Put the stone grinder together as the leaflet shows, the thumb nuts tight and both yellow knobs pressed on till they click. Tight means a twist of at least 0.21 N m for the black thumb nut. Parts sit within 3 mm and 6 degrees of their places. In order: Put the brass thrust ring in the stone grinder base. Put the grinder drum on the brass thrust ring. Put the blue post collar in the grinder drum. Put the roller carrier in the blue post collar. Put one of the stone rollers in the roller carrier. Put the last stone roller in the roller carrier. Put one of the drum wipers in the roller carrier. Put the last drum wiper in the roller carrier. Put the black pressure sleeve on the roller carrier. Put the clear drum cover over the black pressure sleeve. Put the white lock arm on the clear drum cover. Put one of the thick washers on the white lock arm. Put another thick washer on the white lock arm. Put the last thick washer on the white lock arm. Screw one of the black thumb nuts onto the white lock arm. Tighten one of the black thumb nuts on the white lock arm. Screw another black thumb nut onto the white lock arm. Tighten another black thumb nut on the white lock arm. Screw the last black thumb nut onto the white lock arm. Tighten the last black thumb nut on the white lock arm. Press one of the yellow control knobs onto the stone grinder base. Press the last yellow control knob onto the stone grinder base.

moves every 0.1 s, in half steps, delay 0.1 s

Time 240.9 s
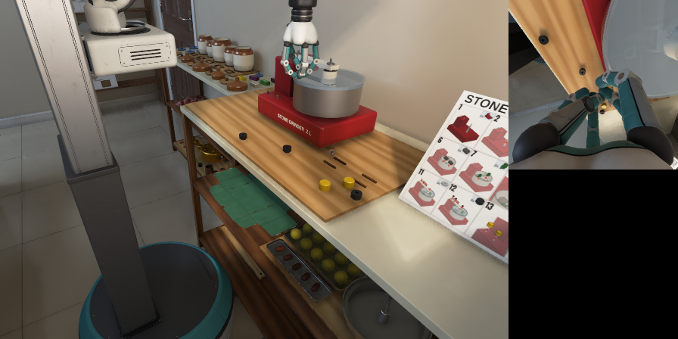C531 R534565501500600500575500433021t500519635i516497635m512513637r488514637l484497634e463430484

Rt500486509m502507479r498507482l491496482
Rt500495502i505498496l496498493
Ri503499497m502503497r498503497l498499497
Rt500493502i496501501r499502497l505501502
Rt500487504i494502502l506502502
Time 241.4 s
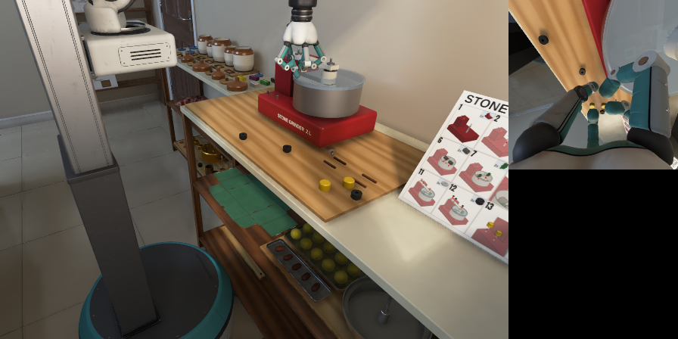C531 R534565501500600500575500433019t500500646i525492611m516521608r484521611l475492609e463430484

Rt500487504i494502502l506502502
Rt500486503i494502502r500500499l506502502
Rt500486503i494502502l506502501
Rt500486502i494502501l506502501
Rt500486501i493502501l507502501
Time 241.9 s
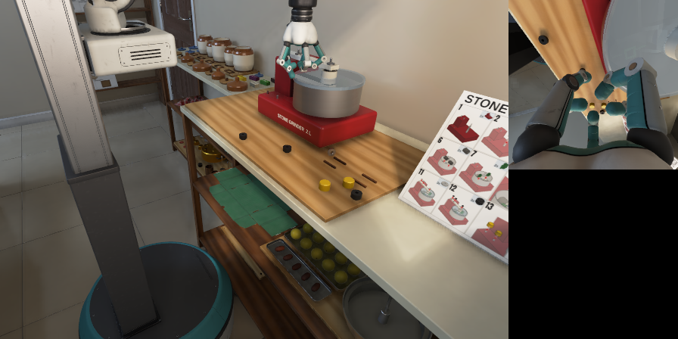C531 R534565501500600500575500433034t500479652i516495615m516522608r484522609l485495613e463430484

Rt500486501i493502501l507502501
Rt500486500i496501502l504501502
Rt500487499i498501503l502501504
Rt500487498i500500504l500500505
Rt500487498i501500505l499500505
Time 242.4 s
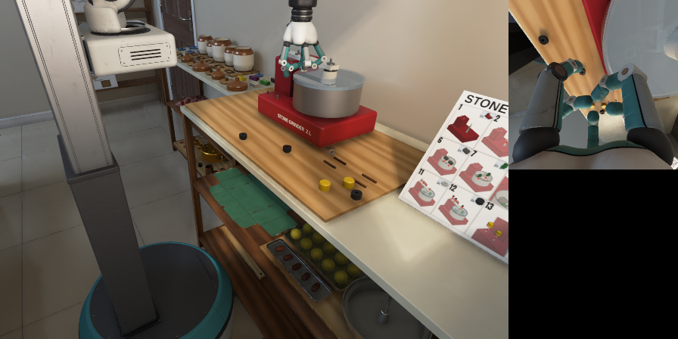C531 R534565501500600500575500433049t500457652i509497618m516522608r484522609l491497617e463430484

Rt500489497i501500505l499500505
Rt500483498i493502500l507502500
Rt500501498i496501502l505501502
Rt500526497i504499506l496499506
Rt500514503i506498507l494498507
